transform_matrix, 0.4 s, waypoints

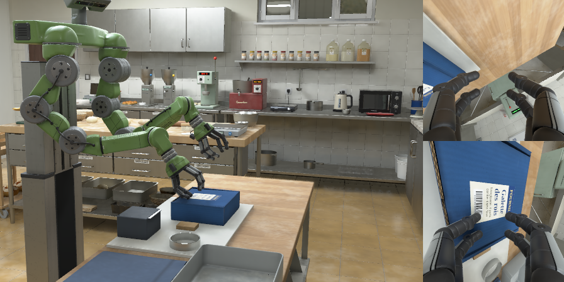R 534 -43 111, 62 0 -79, 79 4 62, 42, tips 18 -29 147, 18 29 147, -18 29 147, -18 -29 147. L 554 237 213, 61 10 -79, 37 85 39, 50, tips 19 33 146, 18 -33 146, -18 -33 147, -18 33 147. Base. Camera 1080 -1699 591, -27 95 -16, 96 28 1
right matrix: -0.033 0.787 0.616 0.534 0.999 0.039 0.003 -0.043 -0.022 0.616 -0.788 0.111; gripper: 0.042; thumb: 0.018 -0.029 0.147; index: 0.018 0.029 0.147; middle: -0.018 0.029 0.147; ring: -0.018 -0.029 0.147
left matrix: -0.704 0.367 0.608 0.554 0.525 0.846 0.097 0.237 -0.479 0.387 -0.788 0.213; gripper: 0.050; thumb: 0.019 0.033 0.146; index: 0.018 -0.033 0.146; middle: -0.018 -0.033 0.147; ring: -0.018 0.033 0.147
base: 0.000 0.000 0.000

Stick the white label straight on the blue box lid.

right matrix: -0.033 0.788 0.614 0.507 0.999 0.045 -0.004 -0.058 -0.031 0.614 -0.789 0.145; gripper: 0.072; thumb: 0.018 -0.049 0.146; index: 0.018 0.038 0.147; middle: -0.018 0.038 0.147; ring: -0.018 -0.038 0.147
left matrix: -0.704 0.367 0.608 0.554 0.525 0.846 0.097 0.237 -0.478 0.387 -0.788 0.213; thumb: 0.019 0.033 0.147; middle: -0.018 -0.032 0.147
